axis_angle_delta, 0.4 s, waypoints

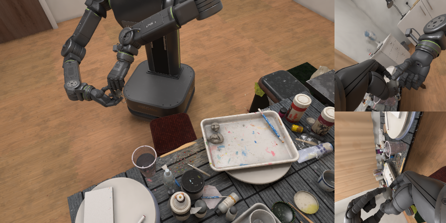R 540 85 229, -39 79 47, 39 61 -69, 26, tips 12 12 104, 13 66 105, 5 36 62, -8 34 55, -17 33 50. L 538 90 238, 28 4 -96, -95 17 -27, 11, tips 13 -23 104, 13 -56 106, 5 -38 53, -9 -36 47, -18 -35 43. Camera 1023 529 859, -56 -27 -78, -35 93 -8

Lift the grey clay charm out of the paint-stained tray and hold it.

right position: 0.0 0.0 0.0; gripper: 1.8; thumb: 0.0 0.6 0.0; index: 0.0 -0.5 0.0; middle: 0.0 0.0 -0.1; little: 0.0 0.0 -0.1
left position: 0.0 0.1 0.0; gripper: 0.0; thumb: 0.1 -0.9 -0.2; index: 0.1 0.8 -0.2; middle: 0.0 0.0 0.1; ring: 0.0 0.0 0.1; little: 0.0 0.0 0.0
